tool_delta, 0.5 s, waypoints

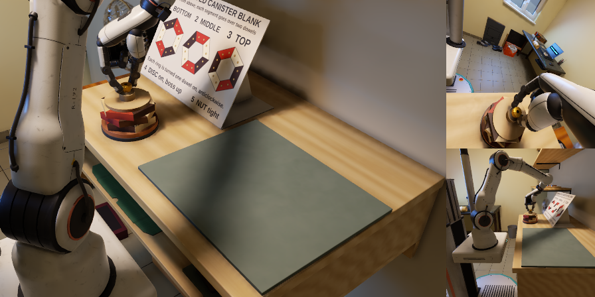R -236 533 1044, 0 100 -2, -100 0 -1, 0, tips 5 51 176, 40 79 177, 9 63 99, -14 59 89, -30 57 80. Base. Camera 661, 1 57 82, 100 -2 0

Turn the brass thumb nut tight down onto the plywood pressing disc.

R500500500500500500501t514503498i490494497m500500499r500500499l500500500 B500500500
